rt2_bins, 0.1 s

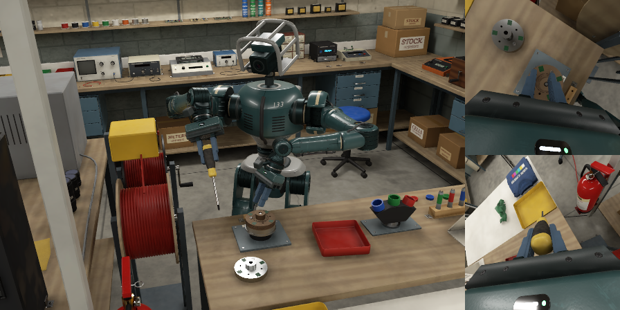R 673 -25 401, 57 36 -74, 24 -93 -27, 29. L 500 82 169, 33 -30 -89, -69 -73 -1, 24. Base. Camera 1789 441 962, -86 -30 -42, -32 95 -3

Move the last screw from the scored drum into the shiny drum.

0 128 128 128 128 128 128 255 123 126 128 128 128 121 200 128 128 128
